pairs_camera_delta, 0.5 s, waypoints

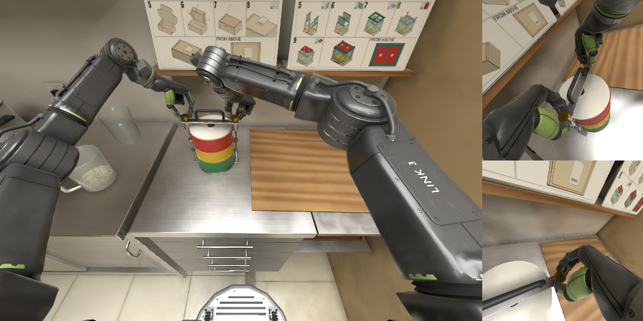R -19 -154 582, -13 58 80, 73 -49 48, 17, tips 15 30 124, 24 63 125, 6 62 125, -10 42 57, -22 41 52. L -197 -159 584, 14 78 61, -72 50 -48, 16, tips 16 -31 124, 23 -62 125, 6 -63 125, -10 -41 57, -22 -41 51. Base. Head 0 46. Camera 539, 0 -69 -72

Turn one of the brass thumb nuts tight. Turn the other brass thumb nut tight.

R: position x=+0 y=-2 z=-1 rotation rx=-0.1 ry=-9.6 rz=-9.5 grip=+5 thumb thumb_x=+0 thumb_y=-3 thumb_z=+0 index index_x=+0 index_y=+3 index_z=+0 middle middle_x=+0 middle_y=+3 middle_z=+0 ring ring_x=+1 ring_y=-1 ring_z=+1 little little_x=+1 little_y=+0 little_z=+0 | L: position x=+0 y=-1 z=+1 rotation rx=-0.1 ry=-9.7 rz=-9.5 grip=+5 thumb thumb_x=+1 thumb_y=+3 thumb_z=+0 index index_x=+0 index_y=-3 index_z=+0 middle middle_x=+0 middle_y=-3 middle_z=+0 ring ring_x=+0 ring_y=+0 ring_z=+0 little little_x=+0 little_y=+0 little_z=+0 | base forward=+0 left=+0 turn_left=+0.0
